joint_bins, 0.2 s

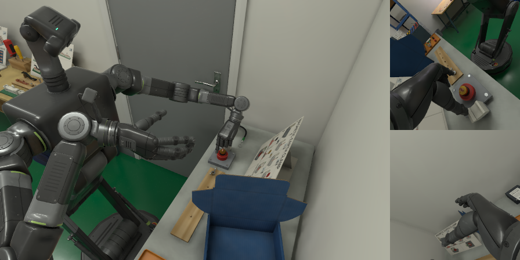R joints 79 36 -47 135 -141 82 -33, 424 -16 565, 40 90 -14, 90 -42 -14, 96, tips 15 -12 123, 21 106 124, 4 106 125, -13 107 122, -28 104 102. L joints 35 52 -23 64 90 -102 -105, 406 430 103, 0 0 -100, 21 98 -1, 67, tips 15 11 123, 16 -100 126, 6 -43 75, -10 -40 66, -21 -39 59. Torso joints 386. Base. Camera 678 -413 962, -34 67 -66, 89 45 0

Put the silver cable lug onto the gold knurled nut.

128 128 128 128 128 128 128 255 128 128 128 128 128 128 128 128 128 128 128 128 128 128 128 128 131 134 118 129 135 139 132 127 120 127 127 136 128 128 128 128 128 128 128 128 128 128 128 128 128 128
